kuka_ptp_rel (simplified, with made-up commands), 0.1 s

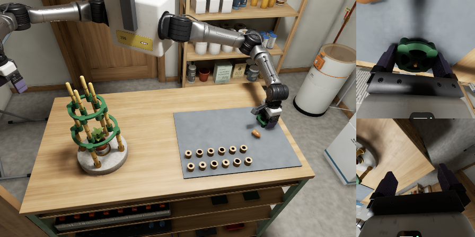R joints 100 36 -90 77 97 -97 42, 619 -234 281, 0 0 -100, 0 -100 0, 94. L joints 111 127 -118 92 77 -79 -83, 112 739 28, 0 0 -100, -79 -62 0, 83. Torso joints 357. Base. Camera 1030 642 882, -63 -26 -73, -40 92 2

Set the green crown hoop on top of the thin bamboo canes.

L: PTP_REL {A1 -0.28, A2 0.12, A3 1.06, A4 0.70, A5 0.07, A6 -0.92, A7 0.33}
L: GRIP(72.8)
